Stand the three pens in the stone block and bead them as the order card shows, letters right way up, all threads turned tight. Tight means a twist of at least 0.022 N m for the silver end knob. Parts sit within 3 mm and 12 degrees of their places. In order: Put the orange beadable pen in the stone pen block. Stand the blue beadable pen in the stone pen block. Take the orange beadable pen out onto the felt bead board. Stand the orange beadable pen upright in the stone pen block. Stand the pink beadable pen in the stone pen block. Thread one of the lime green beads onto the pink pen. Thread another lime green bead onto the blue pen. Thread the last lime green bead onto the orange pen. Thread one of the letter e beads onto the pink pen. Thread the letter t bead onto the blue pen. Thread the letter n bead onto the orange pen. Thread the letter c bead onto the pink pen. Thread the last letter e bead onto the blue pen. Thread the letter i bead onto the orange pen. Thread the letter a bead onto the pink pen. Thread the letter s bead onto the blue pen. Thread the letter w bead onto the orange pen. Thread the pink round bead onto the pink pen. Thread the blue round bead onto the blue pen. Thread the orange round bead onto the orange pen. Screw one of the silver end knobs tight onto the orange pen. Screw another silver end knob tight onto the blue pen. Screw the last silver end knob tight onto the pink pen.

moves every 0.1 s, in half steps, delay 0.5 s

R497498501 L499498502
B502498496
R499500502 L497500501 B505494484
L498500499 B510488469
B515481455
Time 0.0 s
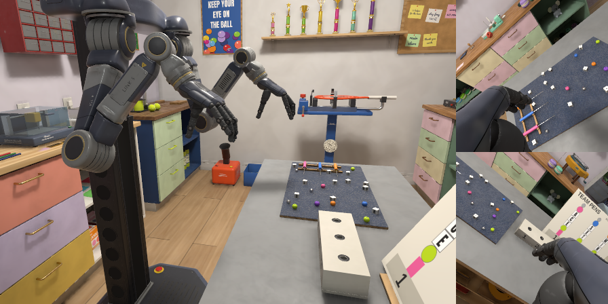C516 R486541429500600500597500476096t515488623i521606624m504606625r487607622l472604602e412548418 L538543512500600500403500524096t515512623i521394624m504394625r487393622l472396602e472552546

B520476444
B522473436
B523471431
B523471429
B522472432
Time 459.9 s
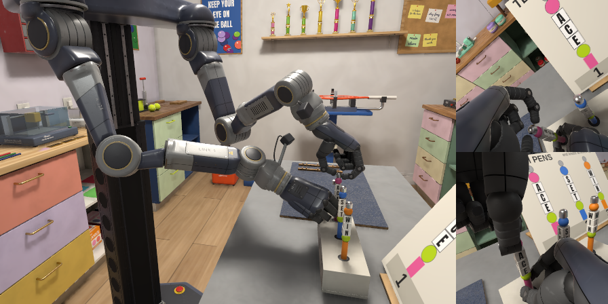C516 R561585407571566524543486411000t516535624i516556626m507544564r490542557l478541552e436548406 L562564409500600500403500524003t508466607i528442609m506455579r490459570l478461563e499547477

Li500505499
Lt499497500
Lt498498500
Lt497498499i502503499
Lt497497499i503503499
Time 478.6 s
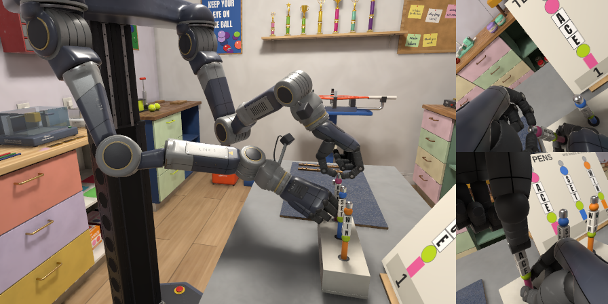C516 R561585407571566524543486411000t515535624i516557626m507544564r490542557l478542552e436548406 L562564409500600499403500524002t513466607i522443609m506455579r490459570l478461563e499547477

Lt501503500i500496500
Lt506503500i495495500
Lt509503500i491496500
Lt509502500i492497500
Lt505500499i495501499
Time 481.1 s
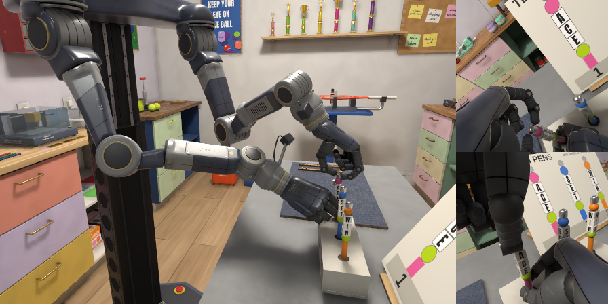C516 R561585407571566524543486411000t515535624i516557626m507544564r490542557l478542552e436548406 L562565409500600499403500524001t507465607i528443609m506455579r490459570l478461563e499547477

Lt501497500i500505500
Lt500496500i500506500
Lt499497500
hold
Lt498498499i502503498
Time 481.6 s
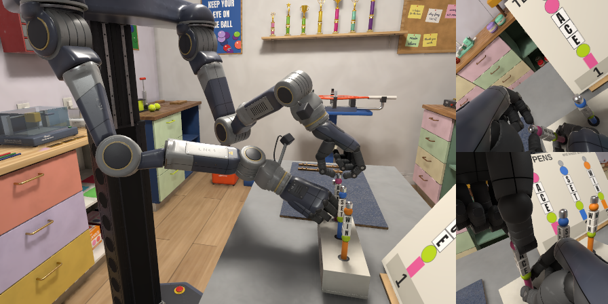C516 R561585407571566524543486411000t515535624i516557626m507544564r490542557l478542552e436548406 L562565409500600499403500524007t518469606i518439608m506455579r490459570l478461563e499547477

Lt497497499i503503498
Lt496497499i503503498
Lt496496499i503504499
Lt497496499i503504499
Lt498496500i502504499
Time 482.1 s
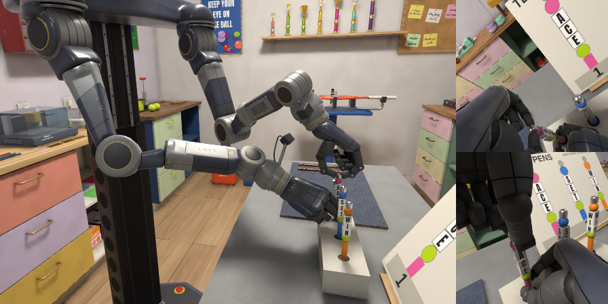C516 R561585407571566524543486411000t515535624i516557626m507544564r490542557l478542552e436548406 L562564409500600499403500524003t518466607i518443609m506455579r490459570l478461563e499547477

Lt499496500i501504499
Lt497500500i502500500
Lt496502500i503497500
Lt497503500
Lt502503500i499496500
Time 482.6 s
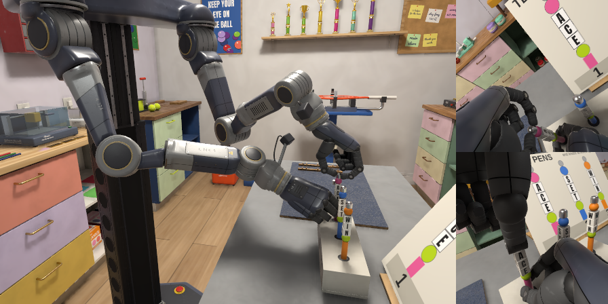C516 R561585407571566524543486411000t515535624i516557626m507544564r490542557l478542552e436548406 L562564409500600499403500524000t511465606i524444609m506455579r490459570l478461563e499547477

Lt507503500i494496500
Lt510503500i491496500
Lt509502500i493498500
Lt505500499i496501499
Lt501498499i499504499
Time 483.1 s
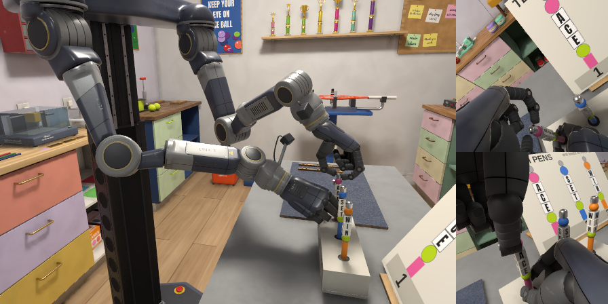C516 R561585407571566524543486411000t515535624i516557626m507544564r490542557l478542552e436548406 L562565409500600500403500524002t507466607i528442609m506455579r490459570l478461563e499547477

Lt500496499i500506499
Lt499496500
hold
Lt498498500i501503499
Lt497498499i502503499
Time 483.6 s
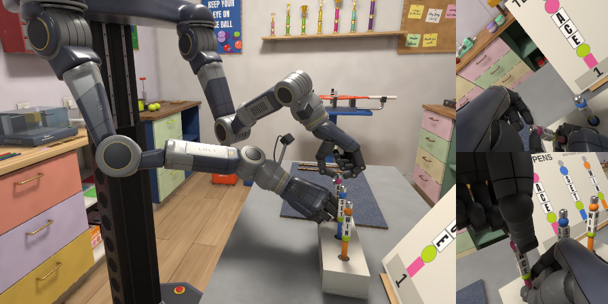C516 R561585407571566524543486411000t515535624i516557626m507544564r490542557l478542552e436548406 L562565409500600499403500524006t519468606i518439608m506455579r490459570l478461563e499547477

Lt496497499i503503499
Li503504499
Lt497496499i503504499
Lt498496499i503504499
Lt498496500i502504499
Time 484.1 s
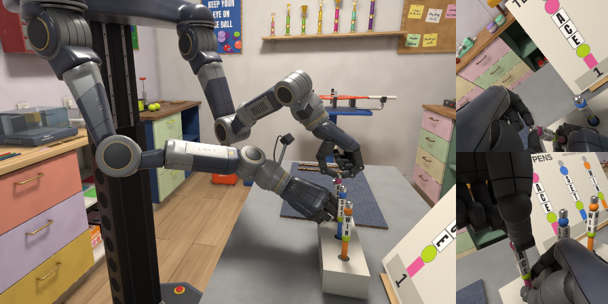C516 R561585407571566524543486411000t515535624i516557626m507544564r490542557l478542552e436548406 L562564409500600499403500524003t517466607i519443608m506455579r490459570l478461563e499547477

Lt498499500i502501500
Lt497502500i503498500
Lt496503500i503497500
Lt499503500i501496500
Lt505503500i496496500
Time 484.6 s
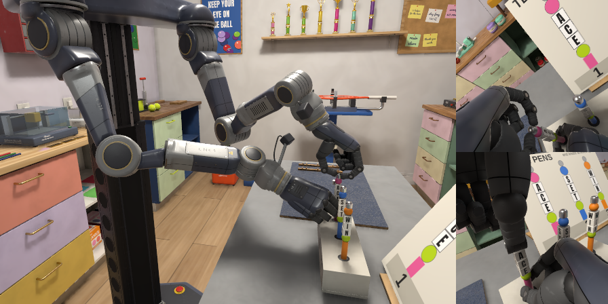C516 R561585407571566524543486411000t515535624i516557626m507544564r490542557l478542552e436548406 L562564409500600499403500524000t511464606i525445609m506455579r490459570l478461563e499547477

Lt509503500i491496500
Lt510502500i491497500
Lt506500500i494500500
Lt503498500i499503500
Lt500496499i500506499
